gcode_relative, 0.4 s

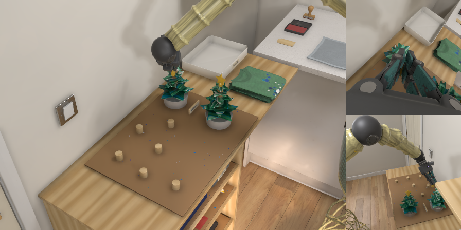R 883 -87 243, 29 -64 -71, -91 -41 -1, 5. Camera 98 1034 1151, 44 -62 -65, -83 -56 -3

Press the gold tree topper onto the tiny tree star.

G91 G1 X21.4 Y-37.0 Z25.1 A-0.1 B0.4 C12.5 S0.0
